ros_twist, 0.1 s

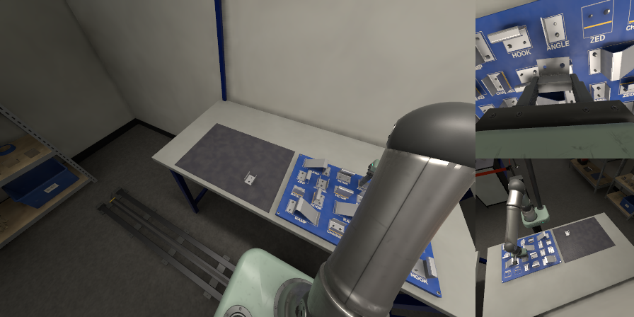R 534 -134 97, 0 1 -100, -14 -99 -1, 53. Base. Camera 0 187 660, 56 30 -77, 47 -88 0

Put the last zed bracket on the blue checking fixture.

twist: {linear: {x: 0.139, y: -0.242, z: -0.038}, angular: {x: -0.02, y: 0.04, z: 0.34}}
gripper: {position: 0.042}
cmd_vel: {linear: {x: 0.000, y: 0.000}, angular: {z: 0.00}}
